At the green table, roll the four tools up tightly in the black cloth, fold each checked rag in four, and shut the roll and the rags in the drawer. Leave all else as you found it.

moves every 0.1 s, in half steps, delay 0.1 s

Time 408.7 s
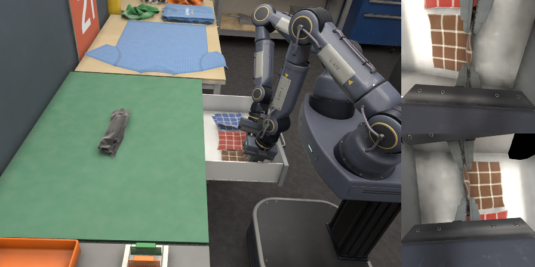C537 R559702485480586453403478501006e571596567 L559702465478597511597523499004e580568464

hold
L502498500
R502500500500500502514 L502498500500500500514
R502500500500500502513
hold
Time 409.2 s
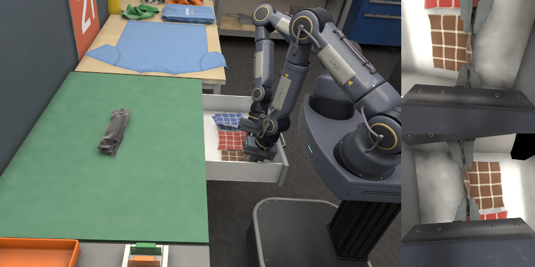C537 R559702485479586453403477501006e571597568 L559702465478597511597523499004e580568464

hold
hold
hold
hold
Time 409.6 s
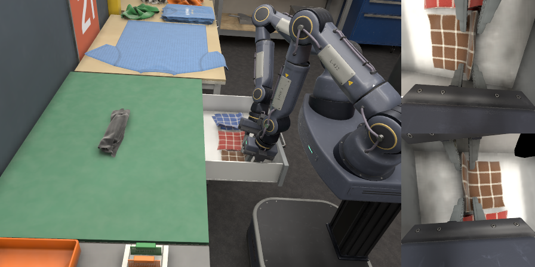C537 R559702485479586453403477501019e571597567 L559702465478597511597523499018e580567464

hold
R504496498500500496500 L504496498500500498500
R516482499500500482500 L514484499501500486500
R524464500502500474500 L522468500500500476500
R518446500502500480500 L520452500500500478500
R510440503 L512446501499500488500
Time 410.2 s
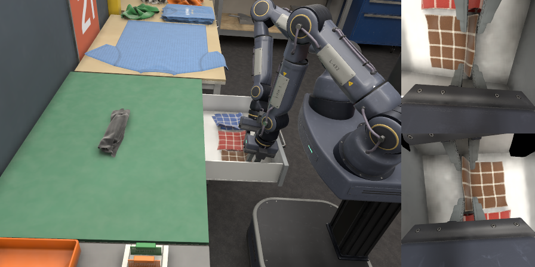C537 R562698485490588453401489501019e566582559 L561698465488599510599512500018e574561454

R501436506502500498500 L504442504
R495434508504500500500 L496440504
R483436511506500501500 L488440503
R477440516508500503500 L482442503500500502500
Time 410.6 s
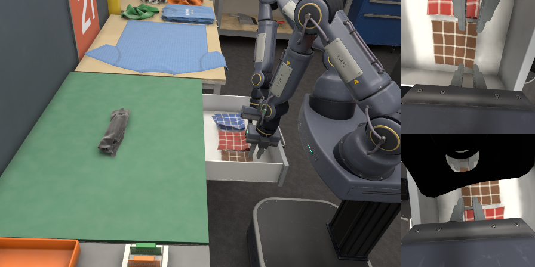C537 R561684487491589455400491501019e570562551 L562686466491599510600509499018e578550447

R472442520508500503500 L476444506498500504500
R468440523510500503500 L471444508
R466442523510502503500 L469444509498498504500
R464444521508502503500 L469446509496498504500
